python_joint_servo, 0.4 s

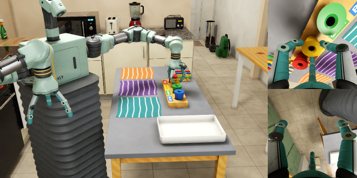R joints 101 56 -74 131 -116 132 120, 342 -249 251, 0 0 -100, 0 100 0, 142, tips 0 -82 147, 71 41 147, -71 41 147. L joints 78 96 -86 89 -119 98 -114, 303 650 82, 0 0 -100, 23 -97 0, 52, tips 0 31 145, 30 -18 146, -31 -18 145. Torso joints 390. Base. Camera 1195 -689 739, -62 67 -41, 74 67 -3
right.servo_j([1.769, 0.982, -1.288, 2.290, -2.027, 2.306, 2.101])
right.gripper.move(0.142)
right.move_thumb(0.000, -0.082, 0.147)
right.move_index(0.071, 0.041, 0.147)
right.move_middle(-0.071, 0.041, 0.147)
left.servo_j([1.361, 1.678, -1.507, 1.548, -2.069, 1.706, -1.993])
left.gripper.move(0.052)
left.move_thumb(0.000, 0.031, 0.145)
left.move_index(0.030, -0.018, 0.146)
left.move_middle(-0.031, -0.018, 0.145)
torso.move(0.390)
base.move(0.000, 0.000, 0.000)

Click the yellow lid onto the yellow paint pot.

right.servo_j([1.780, 0.982, -1.284, 2.288, -2.021, 2.315, 2.096])
left.servo_j([1.381, 1.686, -1.458, 1.556, -2.113, 1.802, -2.035])
left.gripper.move(0.037)
left.move_thumb(0.000, 0.009, 0.137)
left.move_index(0.001, -0.001, 0.132)
left.move_middle(-0.002, -0.001, 0.132)
torso.move(0.387)
